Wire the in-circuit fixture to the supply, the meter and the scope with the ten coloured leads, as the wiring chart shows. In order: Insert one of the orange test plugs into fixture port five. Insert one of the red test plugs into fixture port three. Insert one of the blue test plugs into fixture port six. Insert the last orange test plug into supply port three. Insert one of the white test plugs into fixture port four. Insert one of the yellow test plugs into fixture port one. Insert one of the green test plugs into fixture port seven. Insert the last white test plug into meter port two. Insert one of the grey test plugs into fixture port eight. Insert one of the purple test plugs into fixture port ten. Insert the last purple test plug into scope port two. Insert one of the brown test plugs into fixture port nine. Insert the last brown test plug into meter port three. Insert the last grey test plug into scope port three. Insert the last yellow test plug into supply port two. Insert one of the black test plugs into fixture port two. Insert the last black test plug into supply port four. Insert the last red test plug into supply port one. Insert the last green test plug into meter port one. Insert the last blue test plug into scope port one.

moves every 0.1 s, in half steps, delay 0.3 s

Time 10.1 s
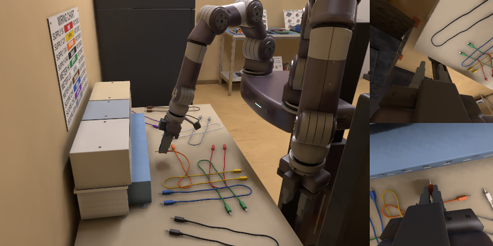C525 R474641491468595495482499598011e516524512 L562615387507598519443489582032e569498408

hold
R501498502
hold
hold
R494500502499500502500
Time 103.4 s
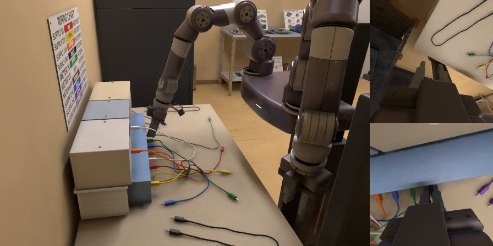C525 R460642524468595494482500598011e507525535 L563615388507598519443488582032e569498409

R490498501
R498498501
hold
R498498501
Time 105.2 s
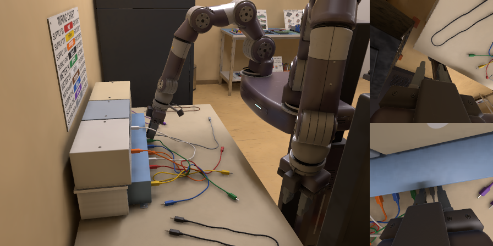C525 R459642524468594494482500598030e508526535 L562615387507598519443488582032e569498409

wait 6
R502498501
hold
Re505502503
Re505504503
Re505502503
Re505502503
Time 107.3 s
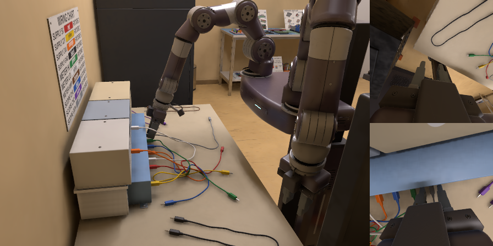C525 R460641524467594494482500598030e510524535 L562615387507598519443488582032e569498409

R521462523506470492500e516466518
R515466531510450491500
R509480541513432488500
R500488546513424488500
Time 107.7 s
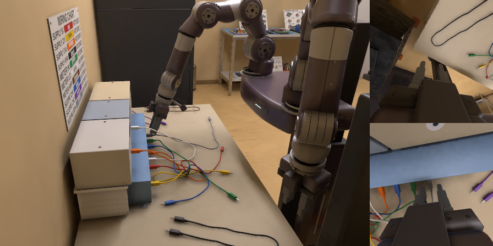C525 R462635526468595495476497597030e513519538 L562615387507598519443488582032e569498408

R498498551511424488500
R496502551509422489500
R497502549508424492500
R497500549506424492500
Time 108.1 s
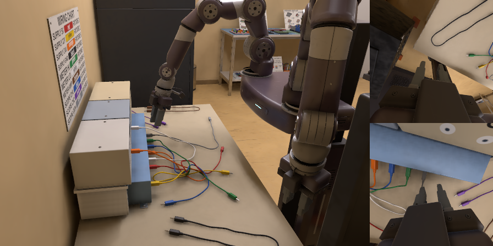C525 R464632535480597491433493574030e515520545 L562615387507598519443488582032e569498409

R497500549504424493500
R497500549500422494500
R497500549498422494500
R497500549495424495500
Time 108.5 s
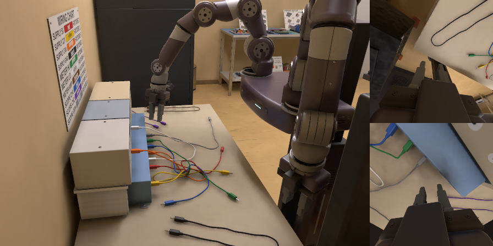C525 R463632544492599487405496532030e512523551 L562615387507598519443488582032e569498409

R497500549493424496500
R498506544493432496500e468520528 Le501500502
R500514537493442496500e463518525 Le501500504
R499524527493458498500e468522519 Le501502504
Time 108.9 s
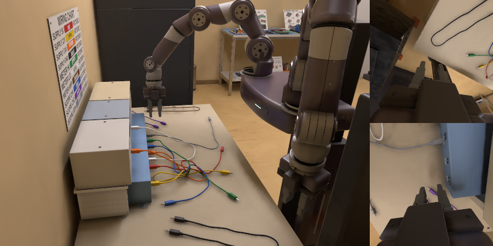C525 R462633554505599484403501475030e508527557 L562615388507598519443488582032e569498409

R499532517496474499500e479526512
R500530508498488501500
R501522504
R502512501
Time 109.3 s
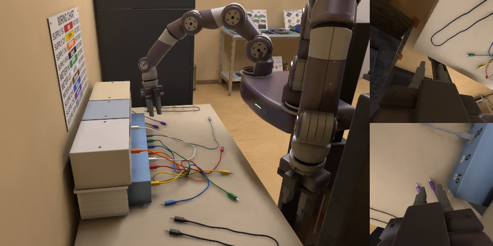C525 R461637563516597482424501434030e500534563 L562615388507598519443488582032e569498409

hold
hold
hold
hold
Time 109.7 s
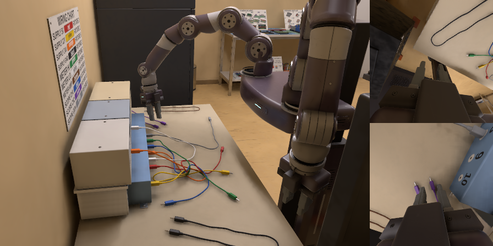C525 R461641563517597482427500432030e499536564 L562615388507598519443488582032e569498409

hold
R502502499
R501516498498498501500
R501530498
R502532499500498500500
R500526500
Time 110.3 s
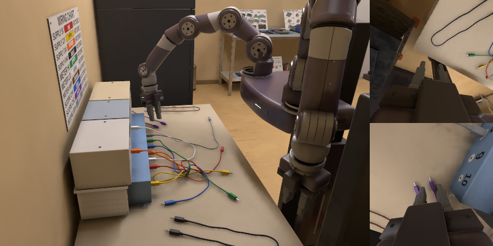C525 R461643563516597482427500432030e499538564 L562615388507598519443488582032e569498409

R500518500
R502512501500500500500
R502508501
R502508501
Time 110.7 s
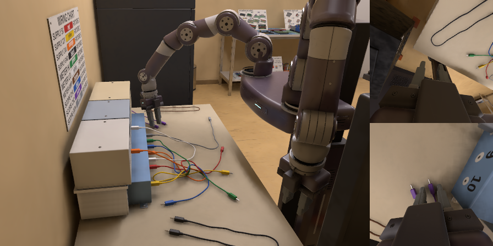C525 R461649563517597482428500431030e498543564 L562615388507598519443488582032e569498409

R500504500
hold
hold
R502498501500500500470
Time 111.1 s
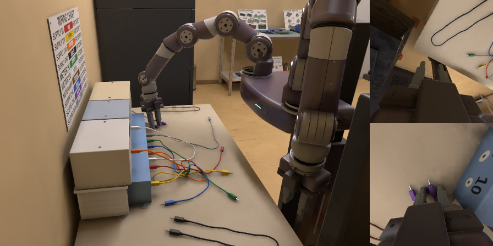C525 R461651563517597482428500431030e498544564 L562615388507598519443488582032e569498409

hold
hold
hold
hold
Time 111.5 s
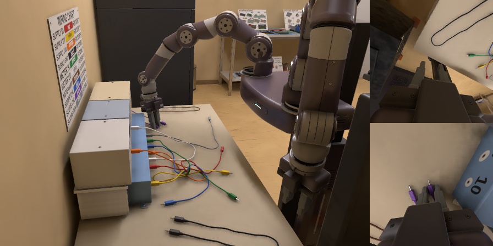C525 R461651563517597482428500431011e498544564 L562615388507598519443488582032e569498409

hold
R502490499
R502480499
R502466501500502500500
R502454501500506500500
R508450500502516499500
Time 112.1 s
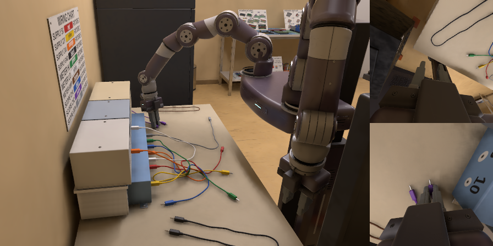C525 R461649563517597482428500431011e498543564 L562615388507598519443488582032e569498409

R514454498506530500500
R519464495510546499500
R523476493510560499500
R526484495511570501500
